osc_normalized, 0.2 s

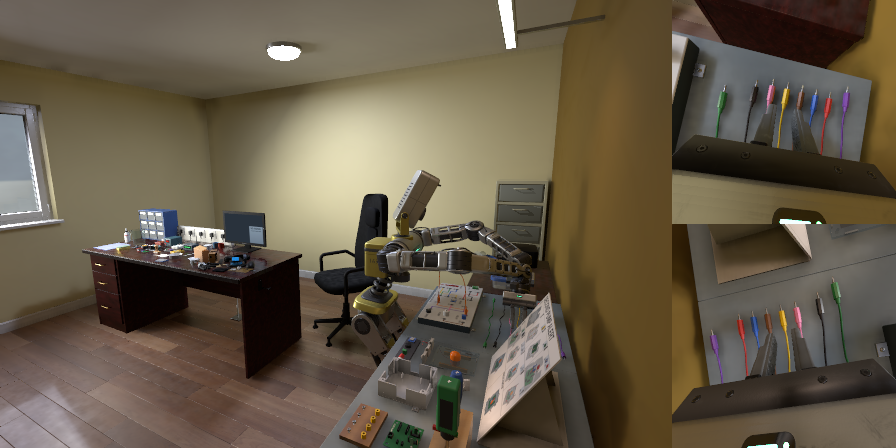R 542 -197 72, 0 -52 -86, -100 1 0, 22. L 549 193 70, 1 51 -86, 100 -3 -1, 22. Base. Camera 503 -1554 671, -46 87 -17, 89 46 -2

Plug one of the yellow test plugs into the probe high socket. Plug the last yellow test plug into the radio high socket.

[0.002, -0.001, -0.019, -0.007, -0.003, -0.003, 0.60, 0.005, 0.002, -0.012, 0.003, -0.003, -0.001, 0.59, 0.000, 0.000, 0.000]
